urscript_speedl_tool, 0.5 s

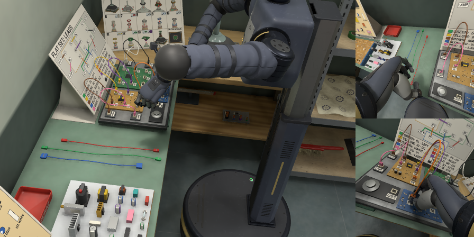R -3 1079 1418, -11 96 -27, -98 -6 17, 0, tips 17 38 124, 16 55 125, 6 45 63, -10 43 56, -22 42 51. L -36 942 1183, 4 93 37, 77 -27 58, 18, tips 17 -24 106, 17 -70 108, 7 -43 74, -10 -40 66, -21 -40 59. Base. Camera 1899, 5 65 76, 100 -7 0

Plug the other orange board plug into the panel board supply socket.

speedl(in_tool([0.002, 0.001, -0.007, 0.00, 0.00, 0.00]), a=5) # right
rq_move(253) # right
set_thumb([0.000, 0.000, 0.000]) # right
set_index([0.000, 0.000, 0.000]) # right
set_middle([0.000, 0.000, 0.000]) # right
set_ring([0.000, 0.000, 0.000]) # right
set_little([0.000, 0.000, 0.000]) # right
speedl(in_tool([-0.131, -0.140, 0.013, 0.43, -0.16, -0.93]), a=5) # left
rq_move(208) # left
set_thumb([0.000, 0.000, 0.000]) # left
set_index([0.000, 0.000, 0.000]) # left
set_middle([0.000, 0.000, 0.000]) # left
set_ring([0.000, 0.000, 0.000]) # left
set_little([0.000, 0.000, 0.000]) # left
set_base([0.000, 0.000, 0.000])
